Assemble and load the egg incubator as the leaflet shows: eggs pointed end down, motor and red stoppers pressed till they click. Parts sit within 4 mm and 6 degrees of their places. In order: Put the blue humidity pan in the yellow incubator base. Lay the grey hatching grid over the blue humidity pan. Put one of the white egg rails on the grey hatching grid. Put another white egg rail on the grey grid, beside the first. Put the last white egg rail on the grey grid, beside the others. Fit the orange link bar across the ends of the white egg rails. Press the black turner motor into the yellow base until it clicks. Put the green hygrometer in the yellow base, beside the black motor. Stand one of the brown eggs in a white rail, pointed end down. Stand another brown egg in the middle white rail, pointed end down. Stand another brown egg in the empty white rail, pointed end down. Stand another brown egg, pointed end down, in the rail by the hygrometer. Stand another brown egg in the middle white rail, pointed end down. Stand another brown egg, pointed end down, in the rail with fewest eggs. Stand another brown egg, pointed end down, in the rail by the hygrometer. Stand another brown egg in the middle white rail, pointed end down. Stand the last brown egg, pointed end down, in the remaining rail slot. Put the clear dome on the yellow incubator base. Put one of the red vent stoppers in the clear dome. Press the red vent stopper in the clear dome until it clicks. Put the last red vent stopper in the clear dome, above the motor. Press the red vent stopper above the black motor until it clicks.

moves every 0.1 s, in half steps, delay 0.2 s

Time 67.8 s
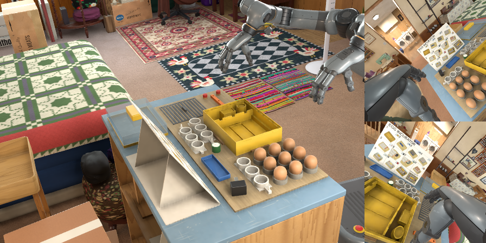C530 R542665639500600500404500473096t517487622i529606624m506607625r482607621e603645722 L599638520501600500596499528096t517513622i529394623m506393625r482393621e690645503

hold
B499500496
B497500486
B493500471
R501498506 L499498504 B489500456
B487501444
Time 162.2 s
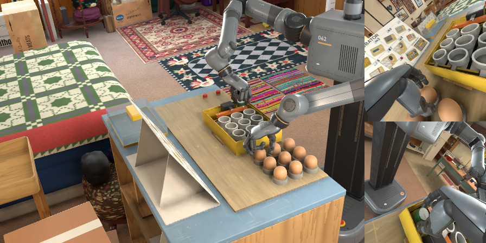C530 R545706640500600501583500444020t516522623i526571625m506545564r486542557e555623724 L554714557500600500599500489046t517485624i526423625m506423625r487459567e658632530

R492454504500508500500i500501500m500499505r500499505 Lt500496500i499505500m500505500
R482458506500518500500i500501500m500500506r500498506 Lt500499500i499506500m500505500
R471468510498534499500m500500506r500498508 Lt500498500i500501500m500501500
R462478513498546499500m500500506 Lt501493499i500502499m500502499r500500499
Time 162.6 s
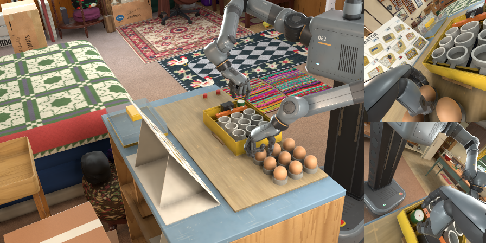C530 R543698641500600501579501438021t516520623i526572625m506544568r487541560e558621727 L554715557500600500599500489039t517483624i526427625m506427625r487459567e658633530

R456484514500552500500r500500504 Lt501488498i500503499m500503499r500500497
R456486514500552500500m500499503 Lt501488498i500505499
R455486515500552500500m500500502e531492522 Lt501488498i499507499m500506498r500500497
R455488515500552500500m500500501 Lr500500497
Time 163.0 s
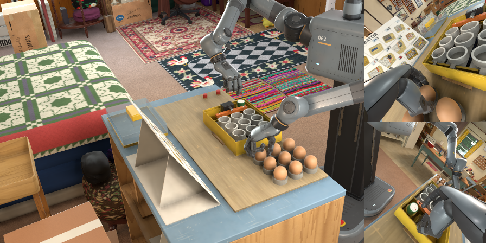C530 R534694643500600500551500414021t516520623i526572625m506544574r487540566e565617731 L554715557500600500599500489037t517481624i526427625m506427625r487459564e658633530

R453486514499552502500 Lr500500497
R454488517499552502500 Lr500500497
R455486515499552502500
R456486514502552501500 Lr500500497
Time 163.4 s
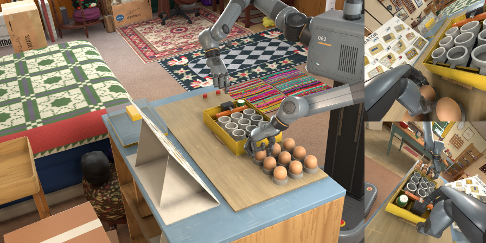C530 R524691647501600500514500401021t516520623i526572625m506544575r487540567e571616735 L554715557500600500599500489037t517481624i526428625m506428624r487459561e658633530

R456486514502552501500
R455488515500552500500
R455488515499552502500 Lr500499498
R456488514499550502500
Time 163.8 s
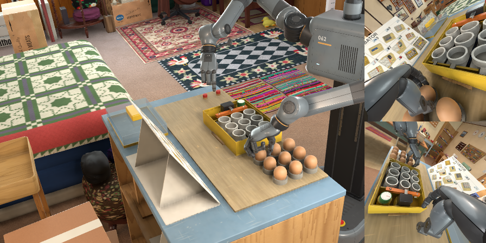C530 R514688650501600501475501403021t516520623i526572625m506544575r487540567e575613736 L554715557500600500599500489037t517481624i526428625m506428624r487459558e658633530

R462488513500544500500
R469490511500536500500
R481494505499522502500 Lt500492499i500504499m500504499r500499500
hold
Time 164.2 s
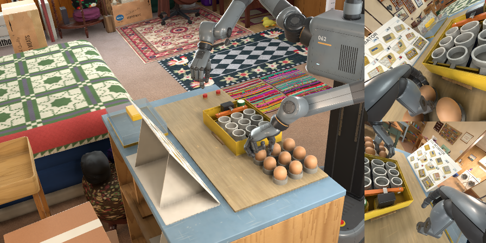C530 R505686653501600500445501417021t516520623i526572625m506544575r487540567e576610735 L554715557500600500599500489037t517481624i526428625m506428624r487458557e658633530

R500500500502500501500
hold
hold
hold
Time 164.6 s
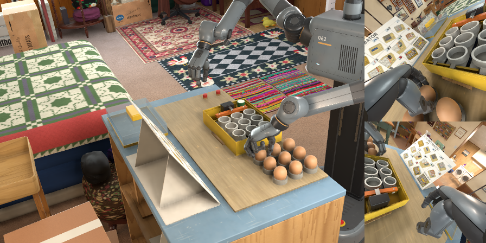C530 R504686653500600501442500418021t516520623i526572625m506544575r487540567e576610735 L554715557500600500599500489037t516481624i526428625m506428624r486457557e658633530

R502500501
R493502499500502500500 L502488501
R478504495499506502500 L502470501
R453506488498510503500 L498442506
R427508483498514503500 L498414516e505444509
R408512478496518505500 L498412542
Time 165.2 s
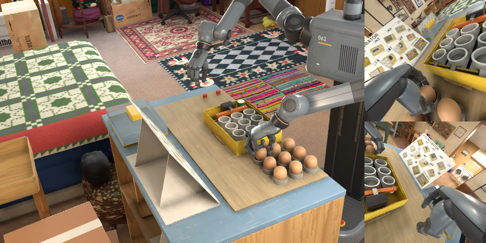C530 R501687652499600500440500420021t516520623i526572625m506544575r487540567e573612734 L554711558500600501599500489037t516481624i526428625m506428624r486457557e659629530

R398516478495522506500 L498436583500500497500t501490498i500504499m500505499
R393514474494522508500 L497464610t501490498i500504500
R391514473494522508500 L496486622t501490498m500506498
R390516474495524506500 L496498627500502497500e440496527
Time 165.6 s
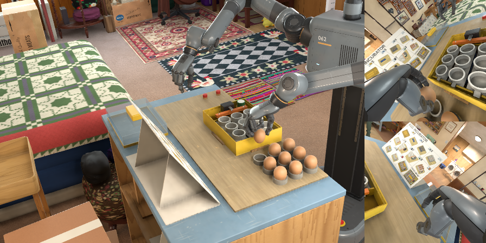C530 R481689648496600498429496429021t516520623i526572625m506544575r487540567e559622728 L553695570501600500599499490035t517479623i526429624m506428625r486457557e657621533

R390516474495524506500e444552442 L496500627i500504499e434496535
R390514474495522509500 L496500624e433500539
R390512471495522509500 L496500627e431502545
R396512474495522509500 L498506616
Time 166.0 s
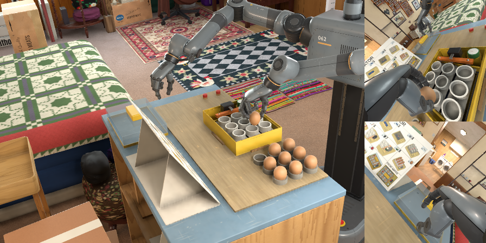C530 R457693642492600495419491442021t516520623i526572625m506544575r487540567e546634716 L553694597502600500599498489034t517479623i526430625m506428624r486457557e643621540

R402512476495522509500 L497518600
R421510481497518508500 L499530566501500498500
R446506485498512506500 L499536530
R469500491 L502528507
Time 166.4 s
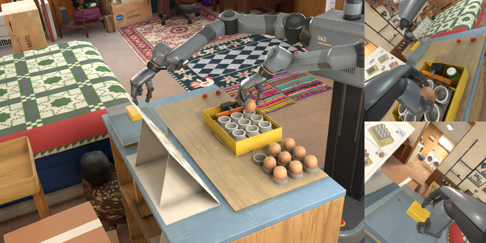C530 R436696637487599493412485456021t516520623i526572625m506544575r487540567e538644698 L552697621502600500599498489034t517479623i526430624m506428624r486457557e631624549

L503512500
R497496500500502503500
hold
R500500503
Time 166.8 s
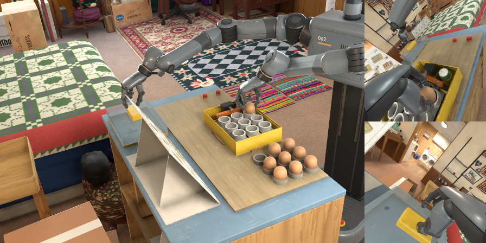C530 R430697635485599493410483459021t516520623i526572625m506544575r487540567e537645693 L552701622503600500599497489034t517479623i526430624m506428624r486457557e629626550

L500500500
hold
R501498498 L498502499
L497510498499498502500
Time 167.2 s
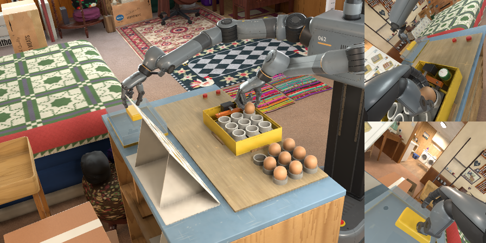C530 R430697636484599494410483460021t516520623i526572625m506544575r487540567e537645694 L552701623503600500599497489034t517479623i526430624m506428624r486457557e629626550

L497512498t500495499i500502499m500503499
L500508497t500501500i500501500m500501500
L501508498i500499500m500499500
Lt500501500i500498500m500498500
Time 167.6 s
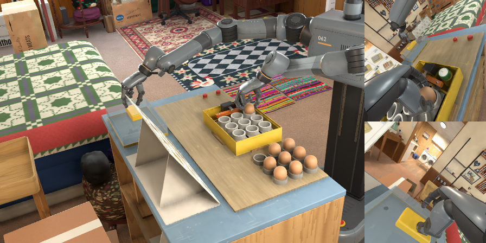C530 R430697635484599494410483460021t516520623i526572625m506544575r487540567e537645694 L552703622502600500599498490035t517481623i526430624m506428624r486457557e629628550

Lt500501500i500497500m500497500
Lt500502500i500496500m500497500
Lt500506500i501492500m500494500r500501504
L500496500r500502506
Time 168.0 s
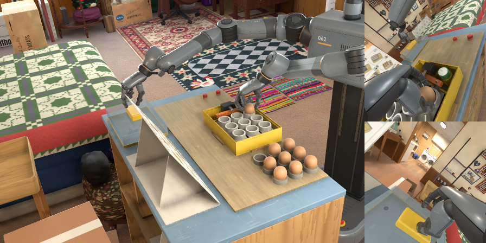C530 R430697635484599494410483460021t516520623i526572625m506544575r487540567e537645694 L552703622502600500599498490040t517483623i526427624m506425624r486457557e629628550

L500480500t500503500r500502507
L501460496t500501500m500498500r500501505e508470499
L505448481500490500500t500501500i500498500m500498500r500500504e518462494
L513448462500478500500e528466484
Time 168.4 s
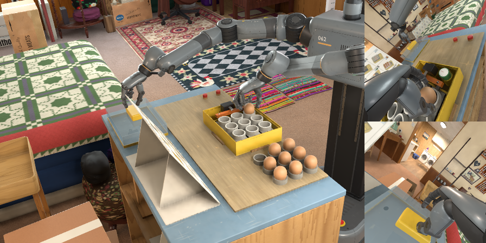C530 R430697635484599494410483460021t516520623i526572625m506544575r487540567e537645694 L552699622502600500599498490051t517487623i527420624m506420624r487460564e630625549

L519468434500462500500r500500502e535478475
L524490412500450500500e539488470
L526504403500444500500e539496470
L527510404500444500500e537500473
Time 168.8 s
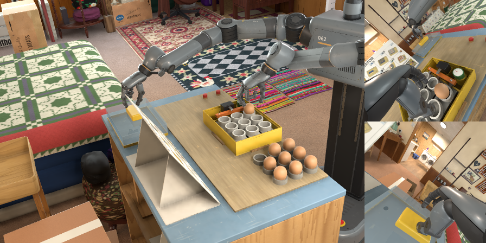C530 R430697635484599494410483460021t516520623i526572625m506544575r487540567e537645694 L555692609502600501599498516053t517488623i527419624m506419624r487460566e637620544

L527518404498444499500e531504476
L527522401497444500500e530506478
L527524401497444500500e525510481
L529524403498444499500e524510483
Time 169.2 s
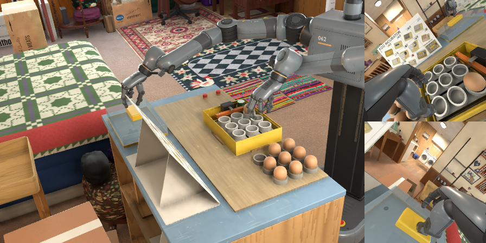C530 R430697635484599494410483460021t516520623i526572625m506544575r487540567e537645694 L561695588501600501584499555053t517488623i527419624m506419624r487460567e645621539

L526524406500444500500e521510486
L524526412500448500500
L516528441498466499500
L509530469498482499500
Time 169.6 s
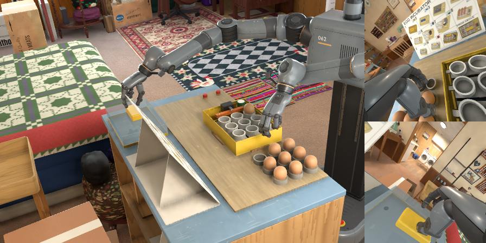C530 R430697635484599494410483460021t516520623i526572625m506544575r487540567e537645694 L566701567500600501555499584053t517488623i527419624m506419624r487460567e650623535

L503520490
hold
hold
hold
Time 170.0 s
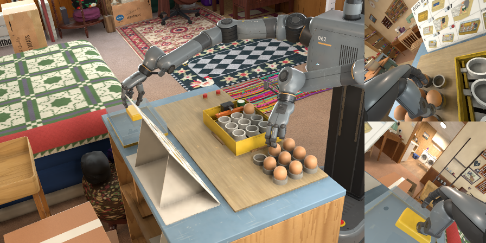C530 R430697635484599494410483460021t516520623i526572625m506544575r487540567e537645694 L567705563500600501548499588053t517488623i527419624m506419624r487460567e650626534

L499510502
L498522503497500500500
L499534502
L499538502t500497500i500503500m500502500
L502534501t500495500i499505500m500505500e490512503
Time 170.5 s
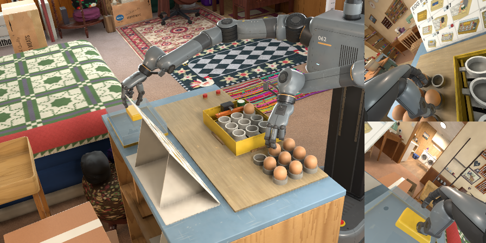C530 R430697635484599494410483460021t516520623i526572625m506544575r487540567e537645694 L567708564500600499548500588053t517488623i527419624m506419624r487460567e648628535

L500524500t500495500
L500512500t500495500i500505500m500504500
Lt500496500i500504500m500504500
Lt500496500i500504500m500504500
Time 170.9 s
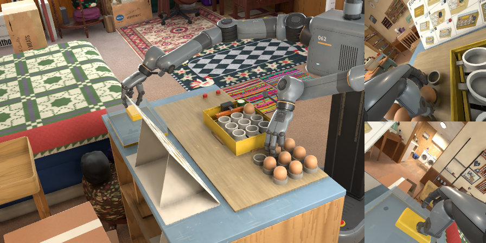C530 R430697635484599494410483460021t516520623i526572625m506544575r487540567e537645694 L567714564500600499548500588044t517484623i526423624m506423624r487460567e647630535

Lt500496500i500504500m500504500
Lt500501500i500504500m500499500
hold
Lt500497499i500499500m500501499
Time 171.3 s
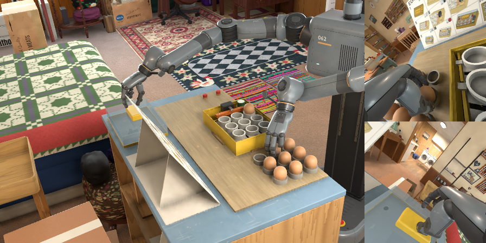C530 R430697635484599494410483460021t516520623i526572625m506544575r487540567e537645694 L567714564500600499548500588038t517481624i526428624m506426624r487460567e647630535

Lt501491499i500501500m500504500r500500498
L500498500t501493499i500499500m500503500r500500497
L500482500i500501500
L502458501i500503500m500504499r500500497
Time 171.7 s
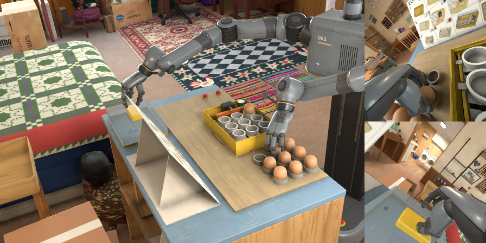C530 R430697635484599494410483460021t516520623i526572625m506544575r487540567e537645694 L567714564500600499548500588037t517480623i526427624m506426624r487460566e647630535

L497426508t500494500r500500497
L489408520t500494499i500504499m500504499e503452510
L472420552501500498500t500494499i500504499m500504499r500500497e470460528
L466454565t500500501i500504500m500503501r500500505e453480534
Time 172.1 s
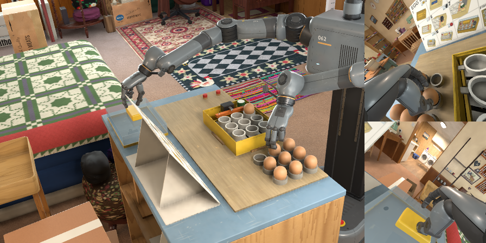C530 R430697635484599494410483460021t516520623i526572625m506544575r487540567e537645694 L566703565500600499548501588029t517475623i526430624m506429624r487460562e648623536

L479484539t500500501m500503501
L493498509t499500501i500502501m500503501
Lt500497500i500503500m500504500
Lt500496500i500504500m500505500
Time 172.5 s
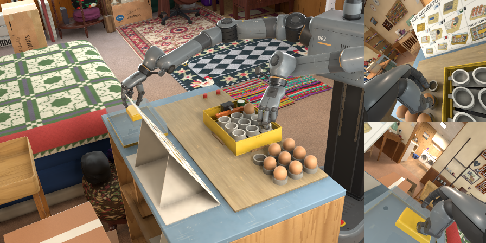C530 R429697636484599494410483460021t516520623i526572625m506544575r487540567e537645694 L561694574501600500548500588023t517473623i525434624m506433624r487460566e642621540

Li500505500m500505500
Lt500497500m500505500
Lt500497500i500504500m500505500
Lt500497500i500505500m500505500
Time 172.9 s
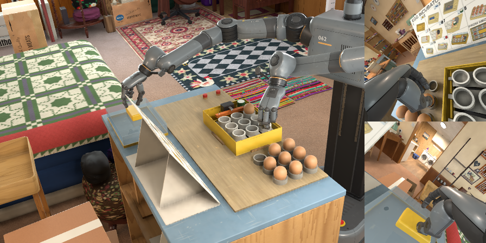C530 R430697635484599494410483460021t516520623i526572625m506544575r487540567e537645694 L561694574501600500548500588014t517469623i525438625m506438624r487460566e642621540

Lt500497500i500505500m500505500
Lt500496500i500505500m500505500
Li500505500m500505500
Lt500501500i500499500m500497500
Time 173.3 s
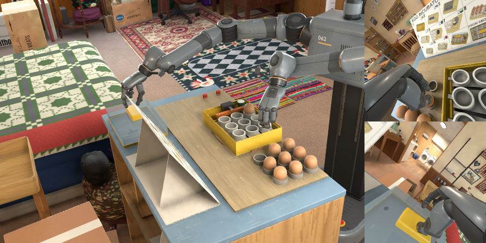C530 R430697635484599494410483460021t516520623i526572625m506544575r487540567e537645694 L561694574501600500548500588005t517466623i524444625m506444625r487460566e642621540

L506508489t500508500i501489500m500488500
L513518474t500514500i502483500m500483500
L521528461t500517500i502483500m500482500
L523532455t500518500i502481500m500482500
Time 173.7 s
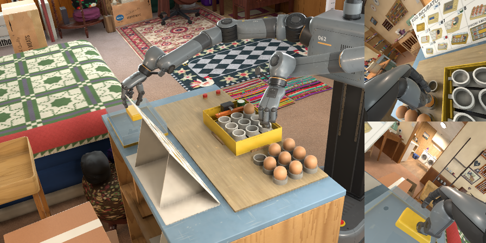C530 R430697635484599494410483460021t516520623i526572625m506544575r487540567e537645694 L562696572501600500548500588011t517468623i525440625m506440625r487460566e644622539

L520534462i501487500m500487500
L513534477
L505522491
hold
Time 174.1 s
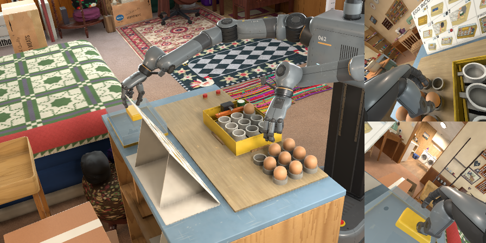C530 R430697635484599494410483460021t516520623i526572625m506544575r487540567e537645694 L566703564501600500548500588050t517486623i527420625m506420625r487460566e649626535

hold
hold
L503510500e495500503
L503524500e492506504
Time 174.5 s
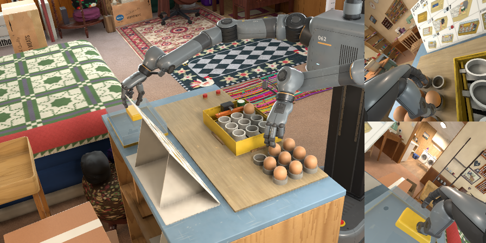C530 R430697635484599494410483460021t516520623i526572625m506544575r487540567e537645694 L566705563501600500548500588053t517488623i527419625m506418625r487460566e649626535

L500534500
L500538500500498500500t500496500i500503500m500503500
L503532500t500494500i500505500m500505500
L503524500m500505500
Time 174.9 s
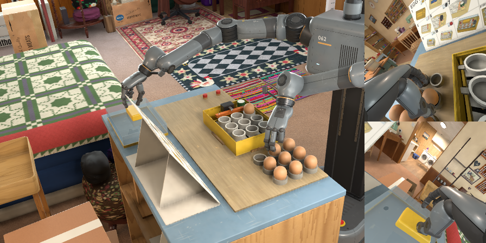C530 R430697635484599494410483460021t516520623i526572625m506544575r487540567e537645694 L567711563501600500547500588053t517488623i527419625m506419625r487460566e647629535

L503514500t500495500i500505500m500505500
Li500505500m500505500
L500500500t500497500i500505500m500505500
Lt500497500i500505500m500501500
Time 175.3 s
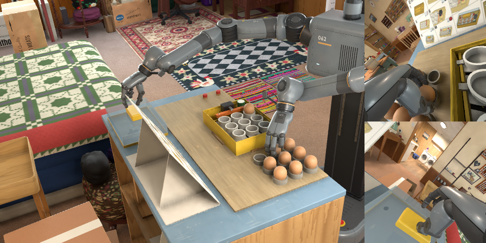C530 R430697635484599494410483460021t516520623i526572625m506544575r487540567e537645694 L567715563501600500547500588040t517482623i526425625m506425625r487460566e647631535

Lt500501500i499505500m500499500
Lt500497500i500501500m500502500
Lt500493499i500503499m500504499r500500498
Lt501491499i500502499m500505499r500500497
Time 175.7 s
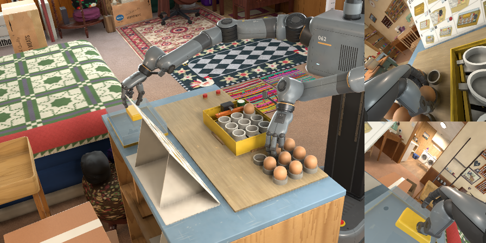C530 R430697635484599494410483460021t516520623i526572625m506544575r487540567e537645694 L567715563501600500547500588039t517483624i526429625m506426625r487460566e647631535

L500496500t501493499m500503499
L500480500t501493499r500500497
L499456502r500500497
L497426508t500492499i500504499m500505499e510458503
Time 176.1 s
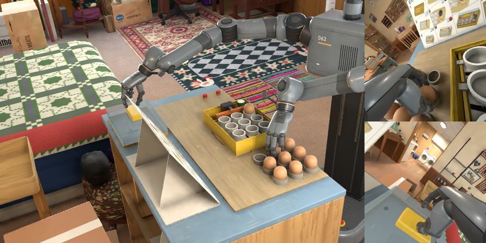C530 R430697635484599494410483460021t516520623i526572625m506544575r487540567e537645694 L567713563501600500547500588037t517481624i526428625m506427625r487459563e647630535

L491406521i500504500r500500497e501448511
L473422553500500500500t500492499i500504500m500506499e472460526
L453448585r500499497e437480544
L442474605t501491498i500504499m500506498e418496558
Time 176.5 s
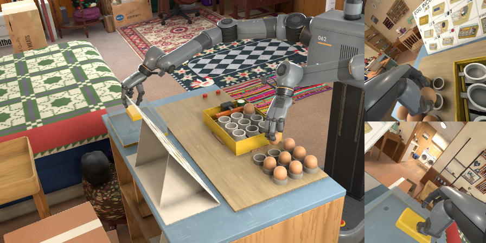C530 R430696635484598494410483460021t516520623i526572625m506544575r487540567e537645694 L564696569500600500547500588034t517479623i526430625m506428625r487459560e646621538

L437488611501500498500t501489498i500506499m500507498r500499498e414504570
L439494612r500499498e418508578
L441496609502502501500e426510584
L441496609
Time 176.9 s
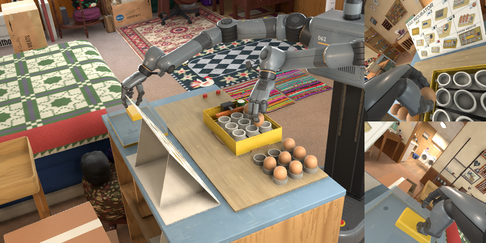C530 R430697635484599494410483460021t516520623i526572625m506544575r487540567e537645694 L551693592501600500547499588033t517479623i526431625m506429625r487458557e628622553

L445500602502500501500
L458516576
L474534546
L489540520
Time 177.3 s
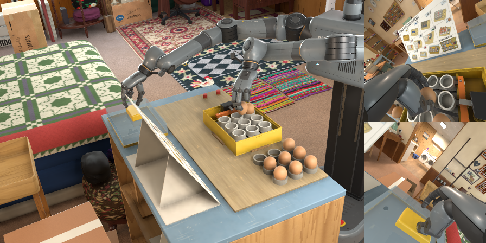C530 R430697636484599494410483460021t516520623i526572625m506544575r487540567e537645694 L540694613501600501547499588033t517479623i526431625m506429625r486458556e615626571

L498538503
L500522497
L501508498
hold
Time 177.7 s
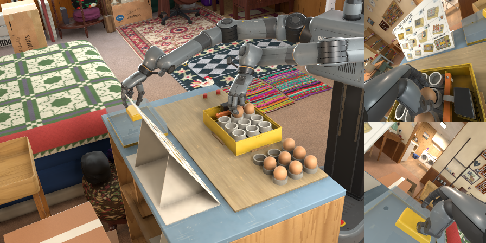C530 R430697635484599494410483460021t516520623i526572625m506544575r487540567e537645694 L538701616501600501547499588033t517479623i526431625m506429625r486458556e614630574

hold
L497502498501500498500e498494506
L493506492t500492499i500503499m500505499
L495506493t500497500i500501500m500502500
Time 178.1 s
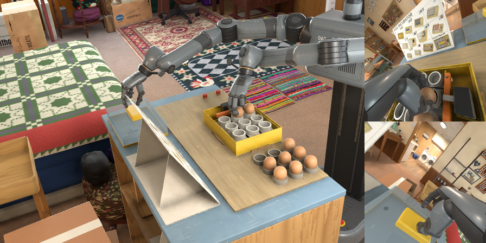C530 R430697635484599494410483460021t516520623i526572625m506544575r487540567e537645694 L538701616501600501547498588033t517479623i526431625m506429625r486458556e614630575

L500506497t500501500i500499500m500499500
Lt500501500i500498500m500498500
Lt500501500i500498500m500497500
Lt500502500i500497500m500497500
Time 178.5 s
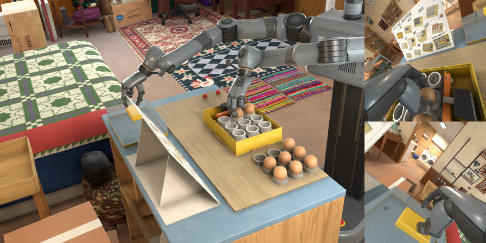C530 R430697635484599494410483460021t516520623i526572625m506544575r487540567e537645694 L538702615501600502547498588036t517481624i526430625m506428625r486458556e613630575

Lt500505500i501493500m500495500r500501502
Lt500507500i501491500m500494500r500501505
L500488500t500505500r500500506
L500468500t500499500i500499500m500500499r500501506
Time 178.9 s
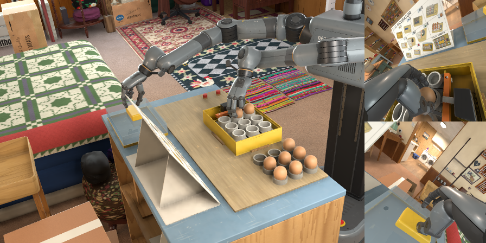C530 R430697635484599494410483460021t516520623i526572625m506544575r487540567e537645694 L538703615501600502547498588046t517486624i526423625m506422625r487459558e613630575

L513454487498500499500t500501500i500498500m500498500r500501505
L535452466i500498500r500501504
L557466441
L577486418e558470411
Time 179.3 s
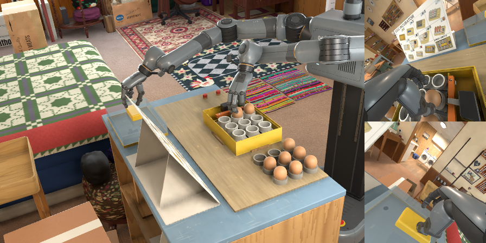C530 R430697636484599494410483460021t516520623i526572625m506544575r487540567e537645694 L541694612502600501547499588051t517487624i527420625m506420625r487460565e616626570

L588506409498500499500r500500501
L589516410
L588524412498500499500
L588526409e588498424
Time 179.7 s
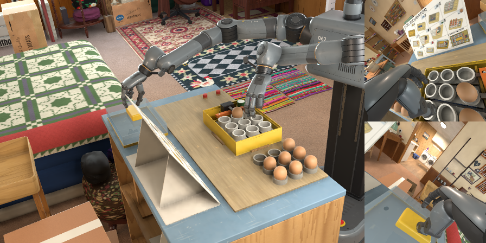C530 R430697635484599494410483460021t516520623i526572625m506544575r487540567e537645694 L558694593501600501547499588053t517488624i527419625m506419625r487460567e630622550

L585526412498500499500e592494435
L582526419e591498447
L563528440e571506462
L535530466e536512480
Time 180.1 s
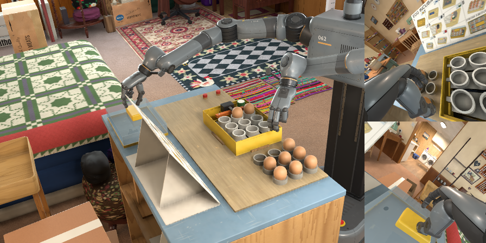C530 R430697635484599494410483460021t516520623i526572625m506544575r487540567e537645693 L577700574501600500548500588053t517488624i527419625m506419625r487460567e650621536

L514526486e509512495
hold
hold
hold
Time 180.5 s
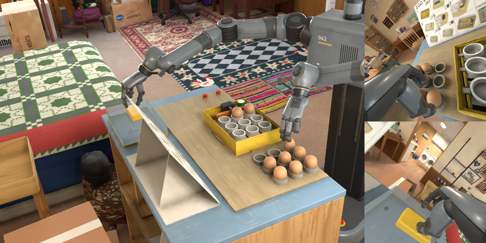C530 R430697635484599494410483460021t516520623i526572625m506544575r487540567e537645694 L581704570501600500548499588053t517488624i527419625m506419625r487460567e655623533

L500502500
L500512500
L500522500
L500532500499500502500
